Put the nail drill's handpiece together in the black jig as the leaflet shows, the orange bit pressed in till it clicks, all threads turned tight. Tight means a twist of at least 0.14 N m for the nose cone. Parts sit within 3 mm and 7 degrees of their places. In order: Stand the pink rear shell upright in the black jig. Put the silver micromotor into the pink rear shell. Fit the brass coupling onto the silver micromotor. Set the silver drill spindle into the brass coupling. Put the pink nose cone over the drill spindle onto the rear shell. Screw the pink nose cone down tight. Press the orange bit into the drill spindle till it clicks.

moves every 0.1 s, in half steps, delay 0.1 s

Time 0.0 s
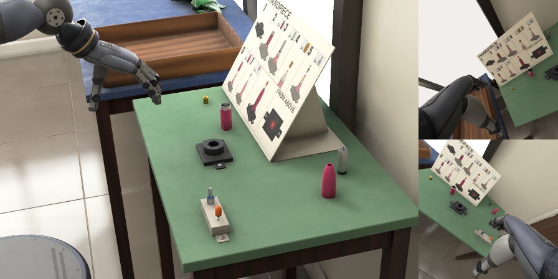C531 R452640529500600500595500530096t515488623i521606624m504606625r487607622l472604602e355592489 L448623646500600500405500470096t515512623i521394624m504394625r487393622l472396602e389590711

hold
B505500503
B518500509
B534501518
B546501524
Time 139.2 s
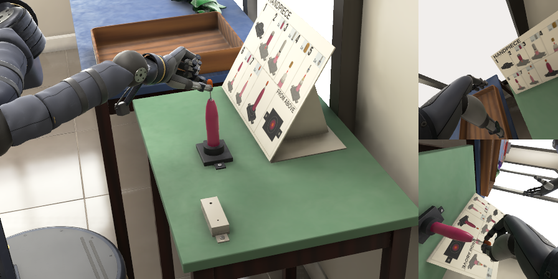C531 R489660581586549513486497599001t515535624i516558625m507544566r490542560l478541554e395637497 L469623668500600500408500460096t515512623i521394624m504394625r487393622l472396602e405590726

R502506499t500503499i501495499
Ri500497499
Rt499501500
hold
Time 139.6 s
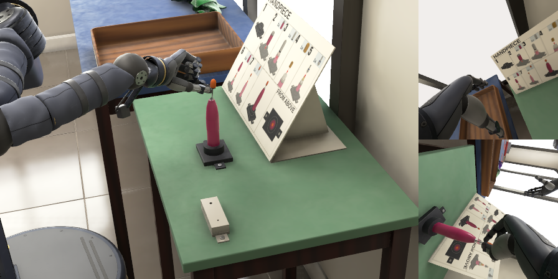C531 R490661581586549513486497599000t516538623i517553624m507544566r490542560l478541554e395637497 L469623668500600500408500460096t515512623i521394624m504394625r487393622l472396602e405590726

Rm499500501
R497500499i500501500
R493500499
R486498499m500500501
R478494498r500500501l501499501
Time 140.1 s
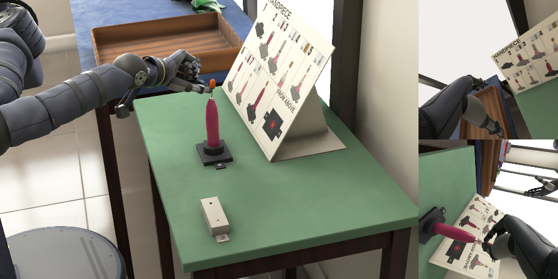C531 R489661581586549513486497599000t516539623i517553624m506544567r490542560l478541554e395637497 L469623668500600500408500460096t515512623i521394624m504394625r487393622l472396602e405590726

R476488497t499497501i499504502m500500503r500499503l500499503
R480484497m500500503
R488490499
Rm500500502r500500502l500500502
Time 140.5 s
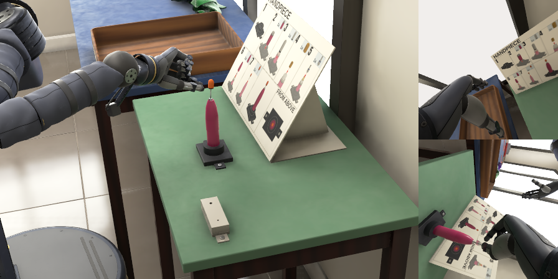C531 R484659580586549513486497599000t515537624i516557626m506544570r490541562l478540556e390638497 L469623668500600500408500460096t515512623i521394624m504394625r487393622l472396602e405590726

Rm500500502
R500500500i500501500m500499503
Rt500493502i500510502m500499507r500500501l501500501
Rt499477503i500524503m499504526
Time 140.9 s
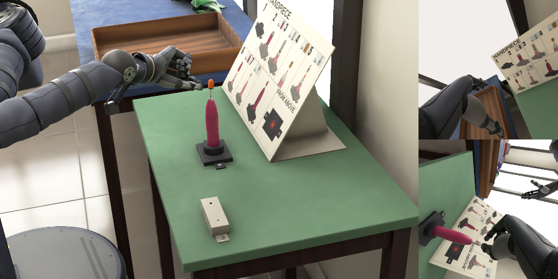C531 R484659580586549513486497599000t515536624i516557626m506544572r490541564l478540558e389638497 L469623668500600500408500460096t515512623i521394624m504394625r487393622l472396602e405590726

Rt500465501i502536500m498529545r500500501
Rt501463498i505535497m500552543r500500501l500499501
Rt501473496i506522496m501557524
Rt500484497i506514497m502531508
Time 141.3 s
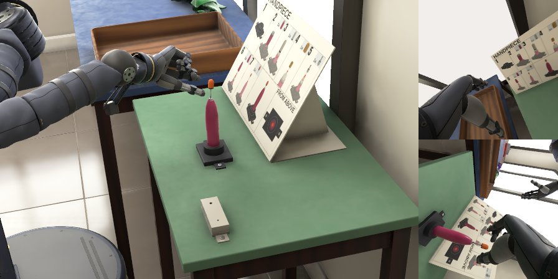C531 R484659580586549513486497599062t515503627i518591628m504569619r490541565l479539559e389638497 L469623668500600500408500460096t515512623i521394624m504394625r487393622l472396602e405590726

Ri504507498m501516500
hold
R500496500t500505501i501495500m500497499
R498488501502504504500t500504502i500496501m500496500
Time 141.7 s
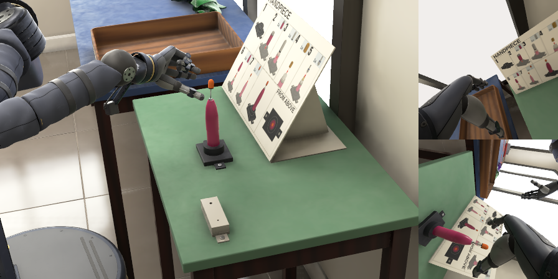C531 R484659580586549513486497599096t515488623i524605625m506604626r490541565l478539560e389638497 L469623668500600500408500460096t515512623i521394624m504394625r487393622l472396602e405590726

R498478501504508507500t500507501i500494500m500495500
R500470500506514511500t500506500i500495500m500495500
R504468503509518513500t500504500
R505470504511522517500i500495500m500495500
